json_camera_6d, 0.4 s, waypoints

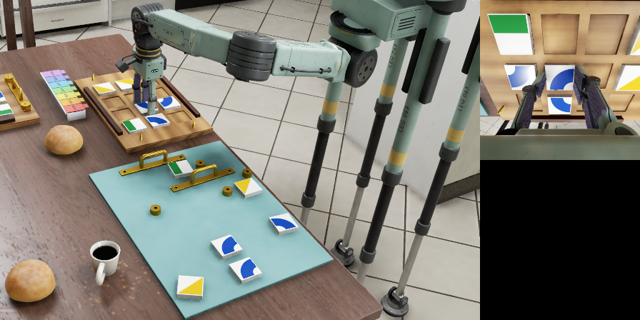R -251 -152 1778, -11 80 59, -52 -55 65, 49. Base. Camera 986, 11 -80 -59
{"arm": {"position": [-0.251, -0.152, 1.778], "rotation": [-0.846, 0.232, -0.480, -0.522, -0.549, 0.653], "gripper": 0.049}, "base": [0.000, 0.000, 0.000]}

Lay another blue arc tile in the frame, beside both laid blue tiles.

{"arm": {"position": [-0.251, -0.152, 1.778], "rotation": [-0.847, 0.233, -0.478, -0.520, -0.550, 0.654], "gripper": 0.064}, "base": [0.000, 0.000, 0.000]}
